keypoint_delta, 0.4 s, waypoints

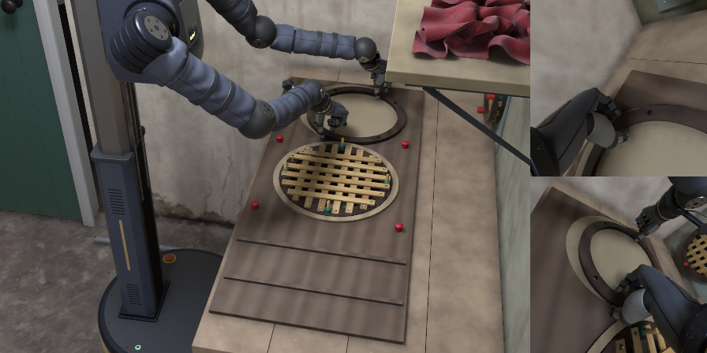R 177 1256 1745, 0 100 0, 67 0 75, 17, tips 15 24 125, 15 69 126, 6 43 74, -10 41 66, -22 39 59. L 365 1256 1953, 0 100 0, -66 0 -75, 17, tips 15 -24 124, 15 -69 125, 6 -44 74, -10 -40 66, -21 -39 60. Base. Camera 1285, 0 63 77, 100 1 0

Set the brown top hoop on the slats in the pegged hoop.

R500501499504501504498501498t500505500i500495500m500500499r500500500l500500500 L499501499504500504498500497t500495500i500502500m500500500r500500499l501500499 B500500500
